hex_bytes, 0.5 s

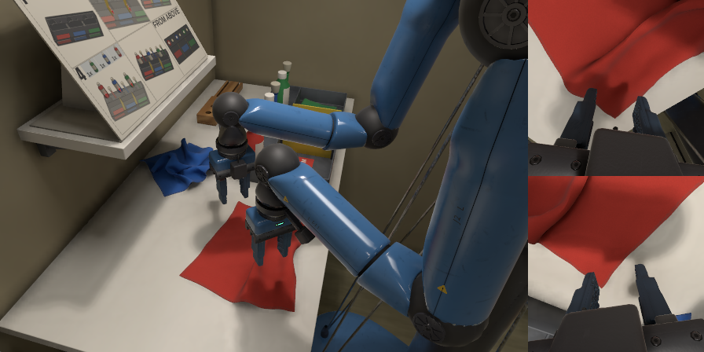R -56 608 705, 1 100 -2, -90 0 -44, 45. L 31 609 525, -1 100 1, 90 1 44, 45. Base. Camera 704, 2 62 79, 100 -3 0

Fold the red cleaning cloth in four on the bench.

8B891A87382E8193F085E8B197986C8138183F3854800800800
